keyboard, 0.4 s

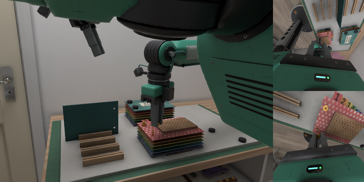R 68 246 559, 0 100 -1, 63 0 78, 16. L -105 35 550, 37 93 -2, 7 -1 100, 28. Base. Camera 1211, 1 26 97, 100 -2 0

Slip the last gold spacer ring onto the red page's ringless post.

R> a2 f7 s2 x3
